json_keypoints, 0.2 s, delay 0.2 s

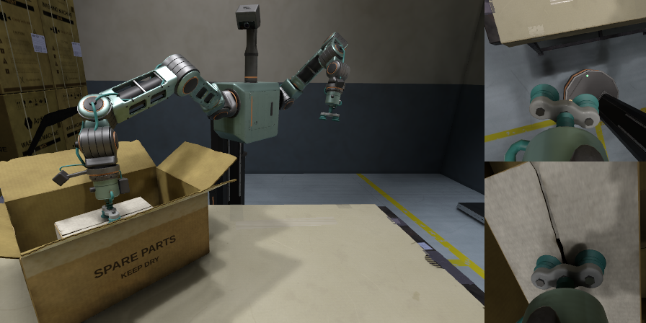R 331 -812 116, 19 -6 -98, -98 5 -20, 40. L 477 -20 288, 6 -30 -95, -94 -33 4, 40. Camera 951 -1019 459, -65 69 -31, 73 69 1
{"right": {"points": [307.4, -805.2, 233.8, 360.0, -813.6, 122.1, 301.2, -810.7, 110.3]}, "left": {"points": [469.5, 16.5, 402.3, 448.9, -29.7, 289.4, 505.4, -9.8, 286.9]}}

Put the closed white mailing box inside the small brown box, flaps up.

{"right": {"points": [306.6, -802.1, 262.2, 359.4, -812.5, 150.8, 300.6, -809.9, 138.9]}, "left": {"points": [469.6, 16.3, 402.3, 449.0, -29.8, 289.4, 505.5, -10.0, 286.9]}}
